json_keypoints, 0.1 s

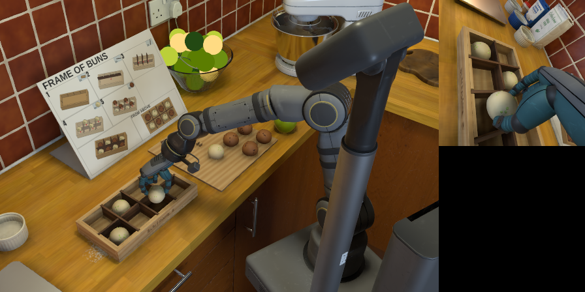R 397 317 78, 0 0 -100, 40 92 0, 23, tips 13 14 104, 13 63 105, 5 37 56. Base. Camera -422 614 927, 67 -39 -63, -51 -86 0
{"arm": {"points": [397.3, 316.5, 197.7, 388.3, 297.1, 77.6, 405.6, 336.5, 77.7], "thumb": [12.6, 14.3, 104.3], "index": [13.1, 63.3, 105.4], "middle": [5.3, 36.7, 56.4]}, "base": [0.0, 0.0, 0.000]}

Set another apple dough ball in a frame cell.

{"arm": {"points": [396.7, 315.1, 190.2, 390.7, 302.6, 70.1, 402.1, 328.4, 70.2], "thumb": [12.8, 19.3, 103.6], "index": [13.2, 59.2, 105.1], "middle": [5.3, 36.7, 56.3]}, "base": [0.1, 0.0, 0.000]}
